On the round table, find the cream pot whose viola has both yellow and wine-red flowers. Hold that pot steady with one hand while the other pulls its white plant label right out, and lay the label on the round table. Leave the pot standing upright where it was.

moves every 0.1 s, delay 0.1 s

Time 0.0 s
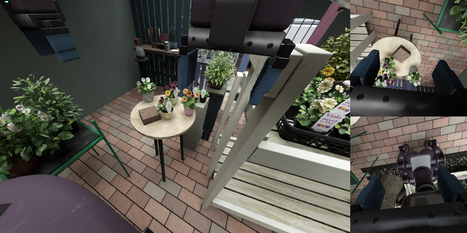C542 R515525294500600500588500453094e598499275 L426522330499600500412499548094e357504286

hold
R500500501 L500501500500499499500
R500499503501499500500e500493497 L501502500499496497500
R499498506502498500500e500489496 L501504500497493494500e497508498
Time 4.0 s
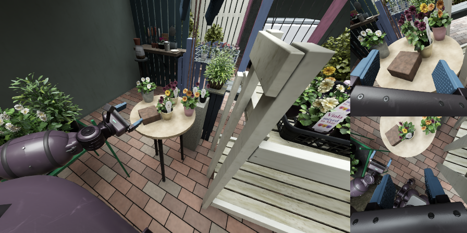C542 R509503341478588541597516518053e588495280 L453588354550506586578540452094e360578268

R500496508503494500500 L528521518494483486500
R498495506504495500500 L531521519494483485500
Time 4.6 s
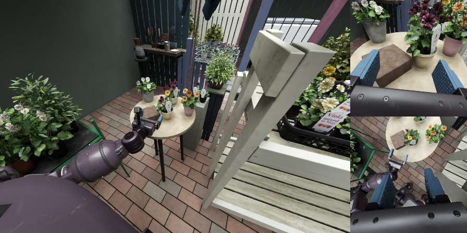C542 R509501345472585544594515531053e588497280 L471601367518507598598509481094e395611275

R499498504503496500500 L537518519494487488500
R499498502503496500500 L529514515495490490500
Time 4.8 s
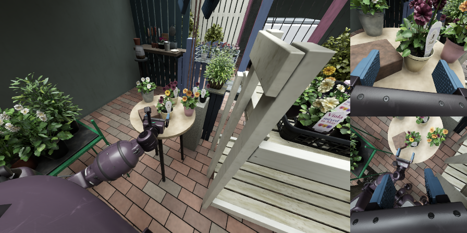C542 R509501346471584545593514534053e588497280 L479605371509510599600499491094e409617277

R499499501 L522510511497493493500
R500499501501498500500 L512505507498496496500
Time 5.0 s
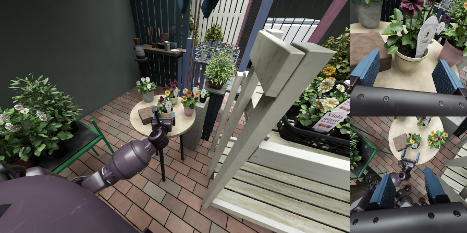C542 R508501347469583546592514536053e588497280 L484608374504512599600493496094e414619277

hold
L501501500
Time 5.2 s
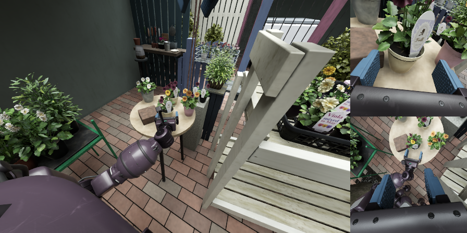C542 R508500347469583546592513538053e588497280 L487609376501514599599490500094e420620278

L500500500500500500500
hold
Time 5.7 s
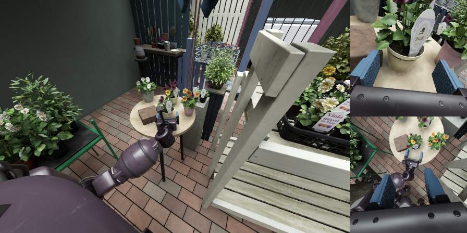C542 R508500347469583546591514538053e588497280 L487609376501514599599490500094e420620278

L501508508
L502510510
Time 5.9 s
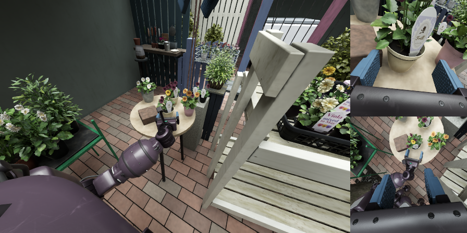C542 R509501347469583546591513538053e588498280 L487611378501514599599490500094e420620279

L502513511
L501510513
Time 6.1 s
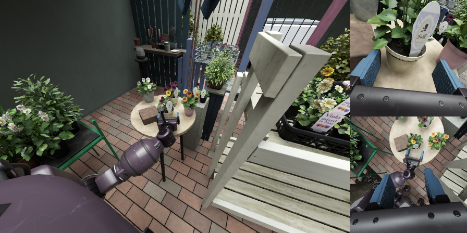C542 R509501348469583546591514538053e588498281 L488614380501514599599490500094e422620280

L498505513500498500500
L495502514500497500500
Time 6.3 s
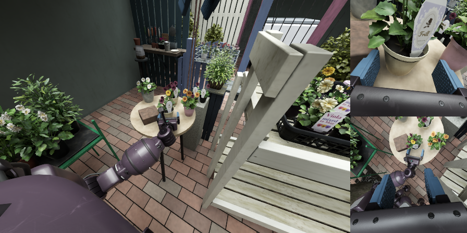C542 R509501348469583546591514538053e588498281 L488614382501514599599490501094e422620281

L494503516500496500500
L494503515499496499500
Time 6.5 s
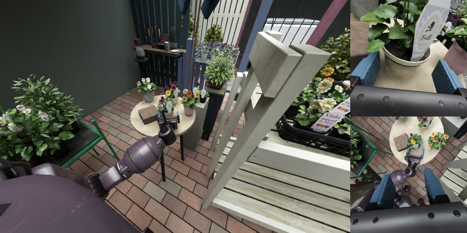C542 R509501347469583546591514538053e588498281 L487615384498513599599490503093e423620282

L495502512499497499500
L497502508499499499496
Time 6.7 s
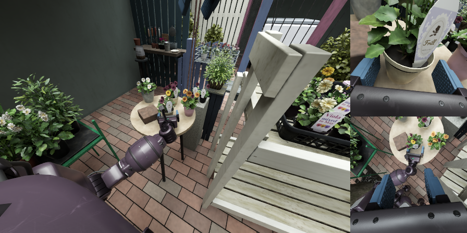C542 R509501348469583546591514538053e588498281 L486615386495513599599490507093e425620283

hold
hold
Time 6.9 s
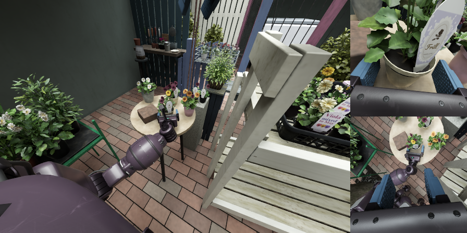C542 R509501348469583546591514538053e588498281 L486615388494513599599490507092e426620284

L499501502500500499496
L500500501500500499496
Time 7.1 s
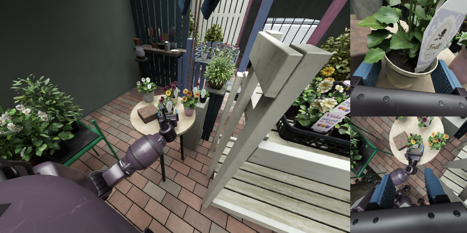C542 R509501347469583546591514538053e588498281 L486615388494514599599490507088e426620284

L500500501500500500496
L500500500500501500496
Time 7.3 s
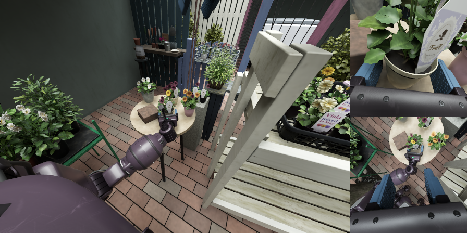C542 R509501347469583546591514538053e588498281 L486615388494514599599489508084e426620284

L500500500500501500496
L500500499500500500496
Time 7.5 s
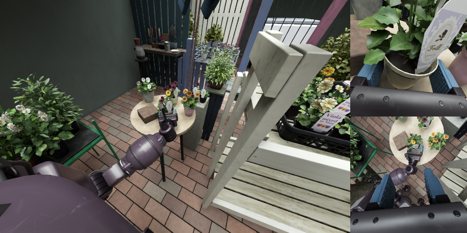C542 R509501347469583546591514538053e588498281 L486615388494513599599490507080e426620284

L500500500500500500496
L500500500500500500496
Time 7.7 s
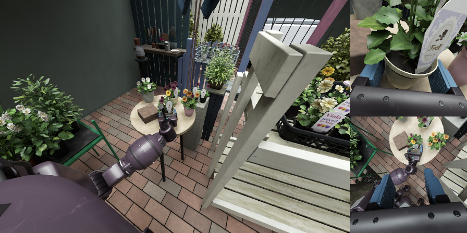C542 R509501347469583546591514538053e588498281 L486615388494514599599490507076e426620284

L500500500500500500496
L500500500500500500496
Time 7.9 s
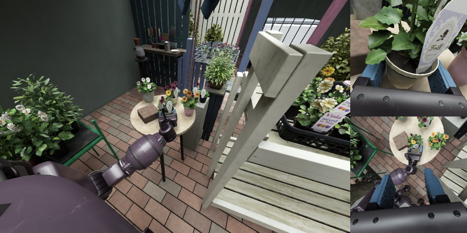C542 R509501347469583546591514538053e588498281 L486615388494513599599490507075e426620284

hold
L500500500500500500496
L500500500500500500505
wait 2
L501497497
L503492493
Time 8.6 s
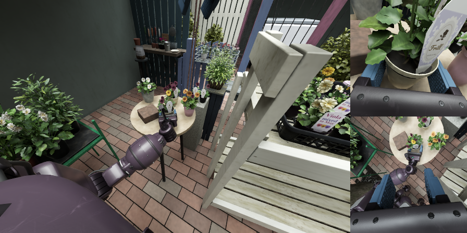C542 R509501347469583546591514538053e588498281 L486615388495514599599490507074e426620284

L505486490e499500500
L506481488500501500500
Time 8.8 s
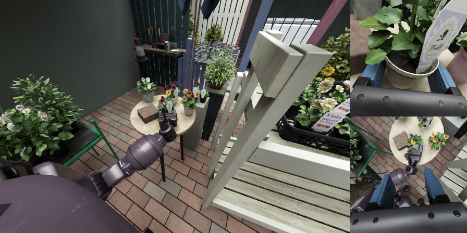C542 R509501347469583546591514538053e588498280 L486614387495514599599490507074e426620284

L506474487
L507468486500502500500
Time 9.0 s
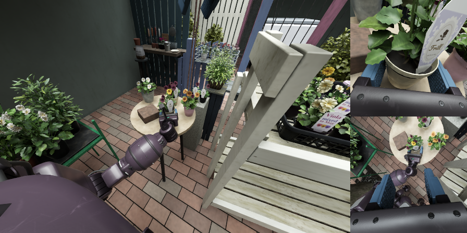C542 R509501347469583546591514538053e588498281 L487610384495514599599490507074e425620284

L508460486e502498507
L508455487500502500500e503496511
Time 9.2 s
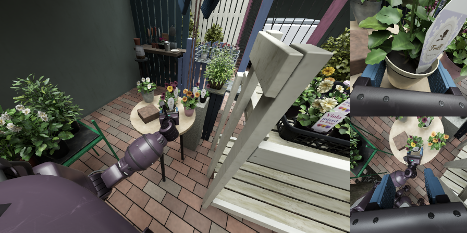C542 R509501347469583546591514538053e588498281 L489603381497514599599490505074e426620285

L508452488500503500500e505495514
L508451488501503500500e507495516
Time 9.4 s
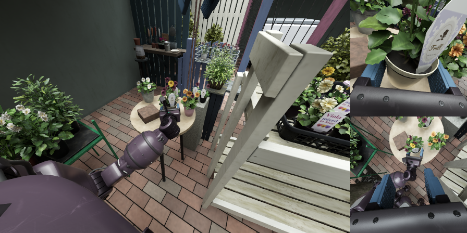C542 R509501347469583546591514538053e588498281 L490596379497514599599490504074e426619286

L507451489501503500500e509494518
L507451490500503500500e512493521
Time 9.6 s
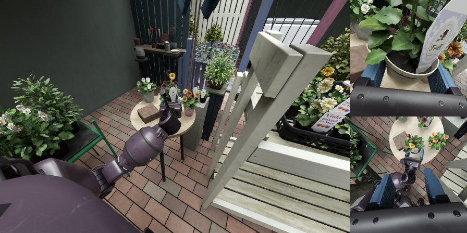C542 R509501348469583546591514538053e588498281 L492586376500514599599490502074e427618289

L507450491500503500500e514491523
L507451490500503500500e517490525
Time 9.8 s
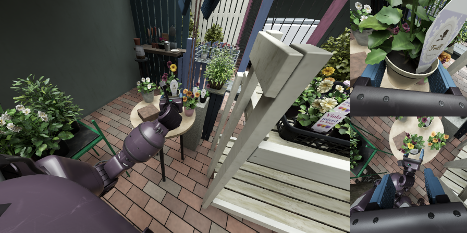C542 R509501347469583546591514538053e588498281 L494574374502514599599490499074e431616295

L507451492501503500500e519488527
L506451492500503500500e521486528
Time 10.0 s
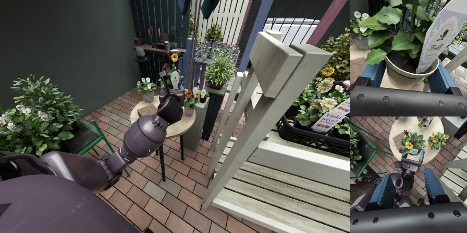C542 R509501348469583546591514538053e588498281 L495567372504514599599489498074e433615298

L506450493500502500500e523483530
L506449492501502500500e526480530
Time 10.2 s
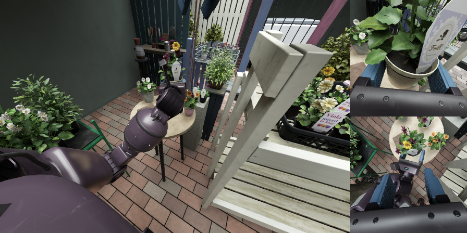C542 R509501347469583546592514538053e588498280 L496555370506514599599489495074e440610306

L506450492501502500500e530479529
L506452493500502500500e543483519
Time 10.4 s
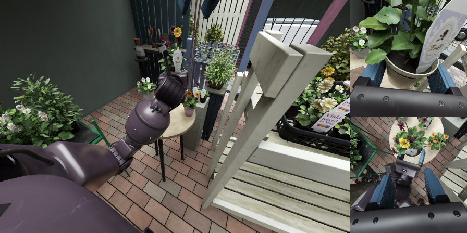C542 R509501347469583546591513538053e588498281 L497547369507514599599490494074e442608310

L505457494e553488507
L505463494500501500500e555491498
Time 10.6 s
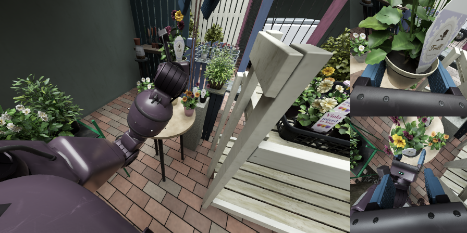C542 R509501347469583546592514538053e588498280 L498538368508514599599490493074e450604314

L504473495e546493495
L503481497e535494495
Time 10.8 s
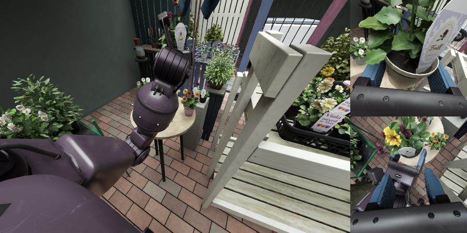C542 R509501348469583546591514538053e588498281 L500529367509514599599490492074e465602314

L502490498e520497496
L500495499501500500500e508499499
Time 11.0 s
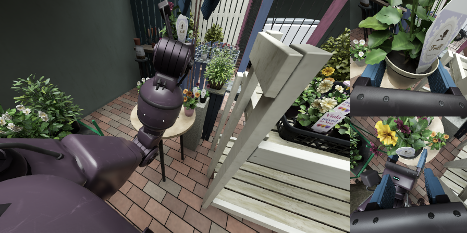C542 R509501348469583546591514538053e588498281 L500526366509515598599490492074e469601313

Le501501500
hold
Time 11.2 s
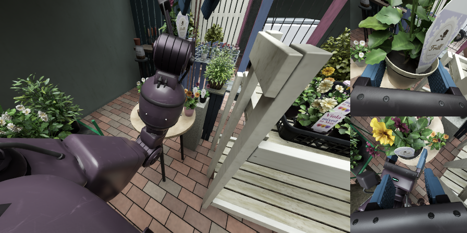C542 R509501347469583546591514538053e588498281 L500525366509514599599490492074e471601313

hold
R497504504
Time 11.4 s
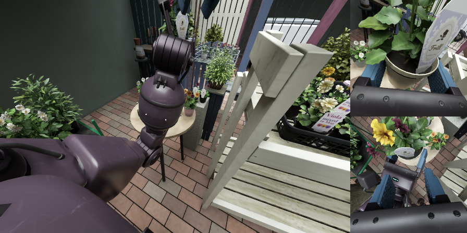C542 R509501347469583546591514538053e588498280 L500525366509514599599490492074e471601313

R494509508500501500497 L500499500
R492513512499501501500
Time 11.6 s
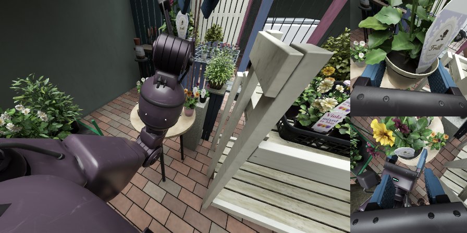C542 R508502348469583546591513538053e587499282 L500525366509514599599490492074e471601313

R493512513
R493511511
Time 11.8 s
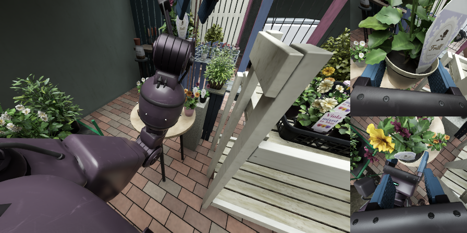C542 R507504350469583546592514537050e586499282 L500525366509514599599490492074e471601313

R493511511500501500500
R494510510
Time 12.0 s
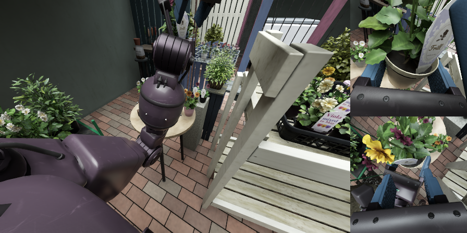C542 R505507353468583546592515537050e584501284 L500525366509514599599490492074e471600313

R495509508
R497506506
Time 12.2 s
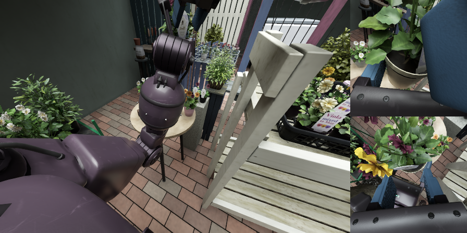C542 R504508354469583546592515536050e583501284 L500525366509514599599490492074e471600313

R498505504
hold
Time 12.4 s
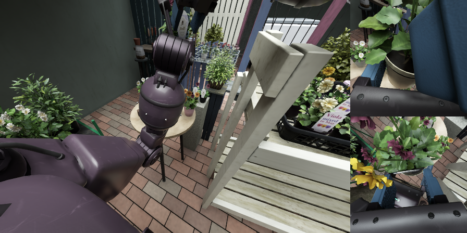C542 R503510356469583546592515536050e581502285 L500525366509514599599490492074e471600313

hold
R500500500
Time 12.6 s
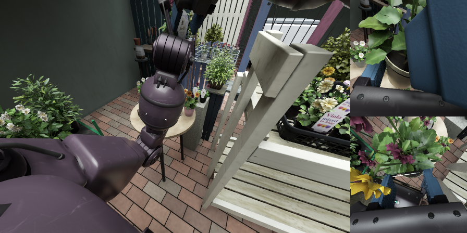C542 R503511356469583546592515536050e581502285 L500525366509514599599490492074e471600313

R500500500500500500494
hold
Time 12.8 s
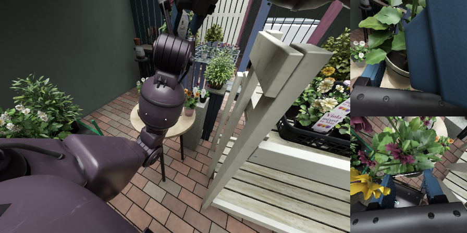C542 R503510356469583546592515536050e581502285 L500525366509514599599490492074e471601313

R500500500
hold
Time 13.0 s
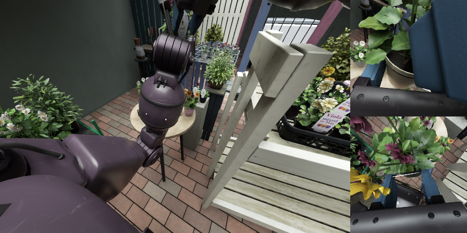C542 R503511356469583546592515536044e581502285 L500525366509514599599490492074e471601313

R500500500500500500496
hold
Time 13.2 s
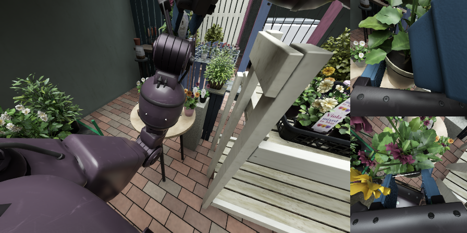C542 R503510356469583546592515536040e581502285 L500525366509514599599490492074e471601313

R500500500500500500495
hold
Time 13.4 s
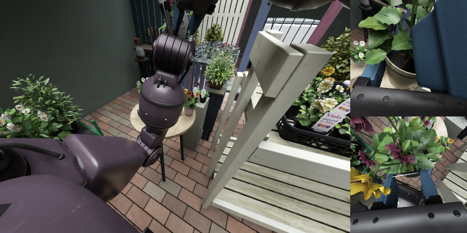C542 R503510356469583546592515536039e581502285 L500525366509514599599490492074e471600313

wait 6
R500497500
R500494499
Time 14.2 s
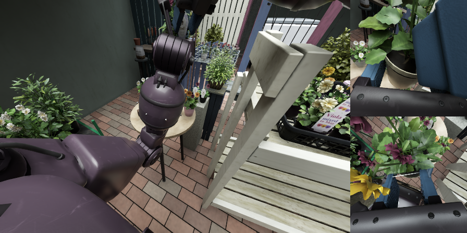C542 R503510356469583546592515536039e581502285 L500525366509514599599490492074e471601313

R500490499
R500488499
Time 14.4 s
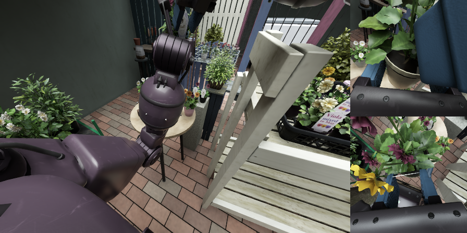C542 R503509356469583546592515536039e581501285 L500525366509514599599490492074e471601313

R500487499
R500487499
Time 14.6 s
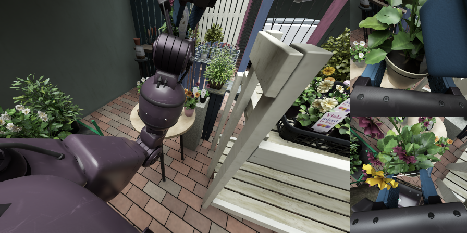C542 R503507356469583546592515536039e581501285 L500525366509514599599490492074e471600313

R501489498
R501490497
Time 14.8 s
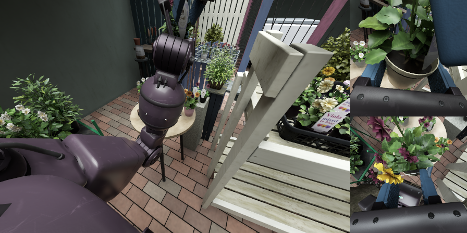C542 R503504356468583546592515536039e580498284 L500525366509514599599490492074e471601313

R502493494
R504493491
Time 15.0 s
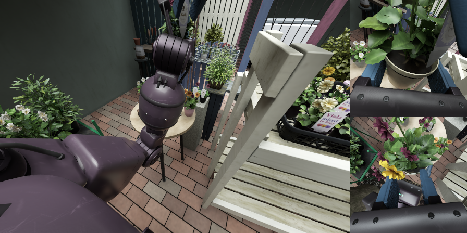C542 R503502355468583546592515536039e580498284 L500525366509514599599490492074e471601313

R506489488
R508482486
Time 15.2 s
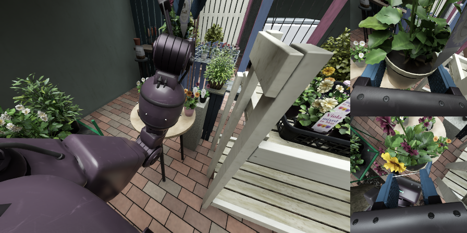C542 R505500353469583546592515536039e582497283 L500525366509514599599490492074e471601313

R509477485
R509476486
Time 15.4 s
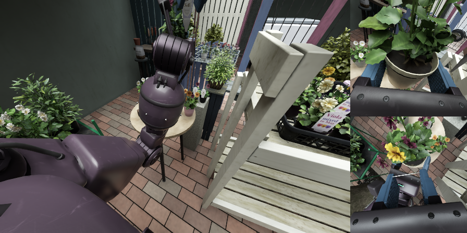C542 R506497350469583546592515536039e583496282 L500525366509514599599490492074e471601313

R506484491
hold
